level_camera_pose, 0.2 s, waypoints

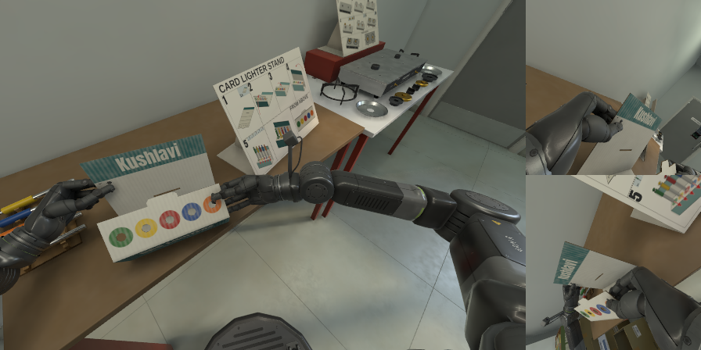R -95 371 263, -90 -1 -44, -35 62 71, 0, tips 15 43 124, 21 54 125, 4 53 125, -13 51 121, -28 50 109. L -331 355 266, 89 7 45, 43 19 -88, 0, tips 21 -44 124, 27 -57 128, 4 -49 123, -10 -43 56, -22 -42 51. Base. Camera 491, 2 75 66, 100 -3 0
R476593316410499456465562571000t500500500i500500500m500500500r500500500l500500500 L417589317589507545543519412000t500500500i500500500m500500500r500500500l500500500 B500500500

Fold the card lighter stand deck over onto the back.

R475594319410499456471575559000t500534481i499479489m501493497r501494497l501499500 L418590317589508544543518411000t495464478i491527488m501511493
